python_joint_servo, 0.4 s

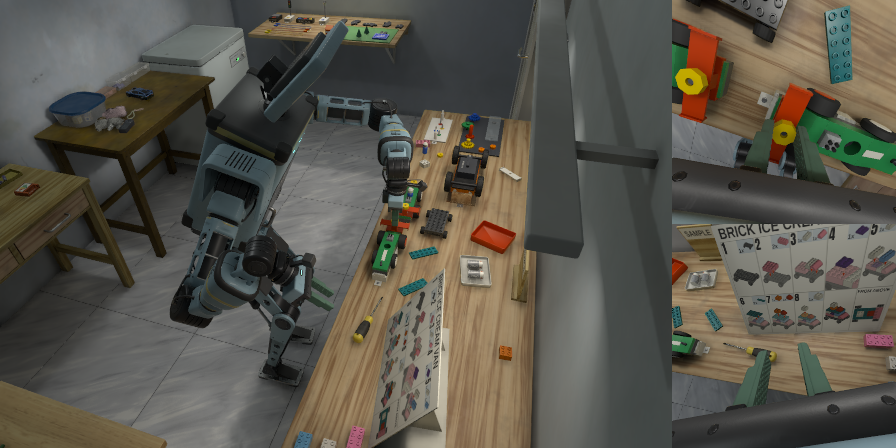R joints 7 51 57 130 -101 93 -3, 373 -493 255, 67 15 -72, 22 -98 0, 32. L joints 108 17 -93 95 -98 86 81, 476 29 95, 0 0 -100, 6 -100 0, 24. Torso joints 421. Base. Camera 595 -1219 1127, -20 74 -64, 97 22 -4
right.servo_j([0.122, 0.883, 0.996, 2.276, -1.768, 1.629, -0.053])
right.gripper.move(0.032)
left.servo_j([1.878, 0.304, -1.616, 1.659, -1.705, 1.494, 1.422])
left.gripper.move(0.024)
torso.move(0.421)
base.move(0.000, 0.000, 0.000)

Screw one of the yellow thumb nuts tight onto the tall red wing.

right.servo_j([0.122, 0.883, 0.995, 2.277, -1.768, 1.629, -0.052])
left.servo_j([1.890, 0.306, -1.630, 1.660, -1.693, 1.482, 0.847])
left.gripper.move(0.014)
